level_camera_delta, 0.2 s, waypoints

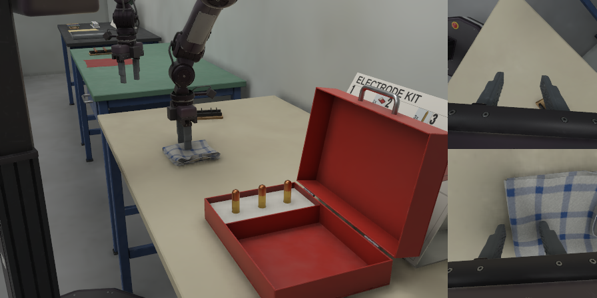R -124 489 1351, 0 100 0, 39 0 -92, 50. L -338 364 1686, 0 100 0, 57 0 82, 55. Base. Camera 1333, 0 35 94, 100 1 0

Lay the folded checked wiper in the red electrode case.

R501511499500500500500 L500500500 B500500500
